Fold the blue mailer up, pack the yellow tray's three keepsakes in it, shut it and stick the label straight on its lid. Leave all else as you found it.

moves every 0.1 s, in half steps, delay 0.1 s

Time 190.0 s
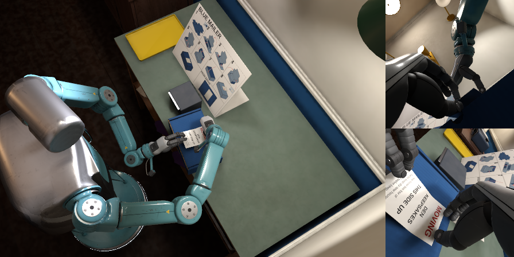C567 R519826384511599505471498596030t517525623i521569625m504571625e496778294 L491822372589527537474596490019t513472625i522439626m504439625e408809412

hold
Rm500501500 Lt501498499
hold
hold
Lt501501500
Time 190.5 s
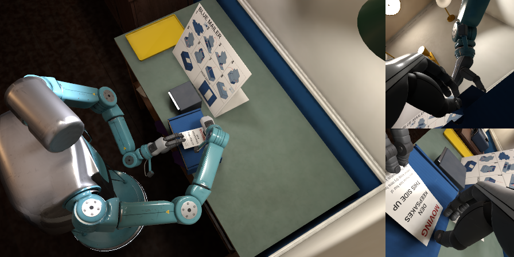C567 R519826384511599505471498596031t517525624i521569625m504572625e496778294 L490822371589528537474596490014t514467624i522439626m504439625e408810412

L503502501t501502500
hold
Lt500502501
hold
Lt500501501
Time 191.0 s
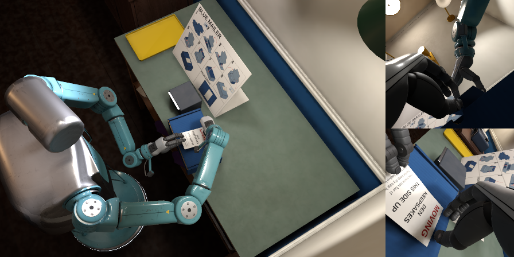C567 R519826384511599505471498596031t517525624i521569625m504572625e496778294 L491822371589527537474596490016t515469624i522439626m504439625e408810412

hold
hold
R503508497
R500498496498502501500
R493494492498504501500
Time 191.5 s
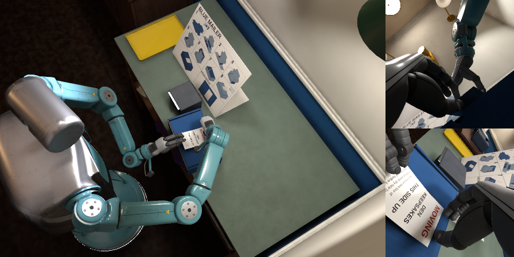C567 R519826384511599505472499596032t516524624i521570625m504572625e496778294 L491822371589528537474596490017t515470625i522439626m504439625e408810412

R481494490m500499500e505492479 Lt501500499
R481500490t499498500i500501500m500500501
R487506494m500500501
R495508498m500501500
Rm500500499
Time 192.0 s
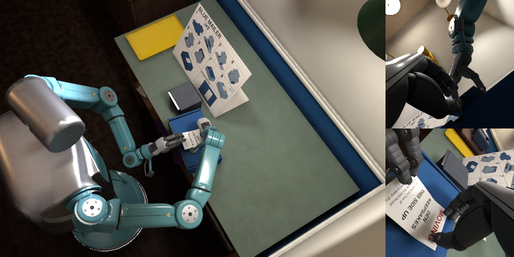C567 R515826382511599504473499596035t515521624i521572626m504572626e497777290 L491822371589528537474596490016t516470624i522439626m504439625e408810412

R500500500 L500500500t499500500
R500502500500500500500
R497510499 L499500498t499500501
R495512498502500499500 L497500499
R492512497i501501500
